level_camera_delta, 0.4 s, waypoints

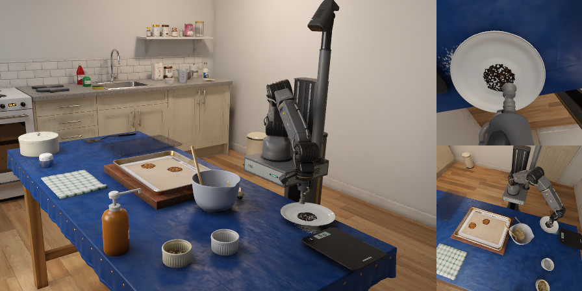R 327 634 1432, -1 100 -1, -61 0 79, 40. Base. Camera 1538, 1 28 96, 100 -2 0

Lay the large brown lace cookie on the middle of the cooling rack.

R403436584500500500500
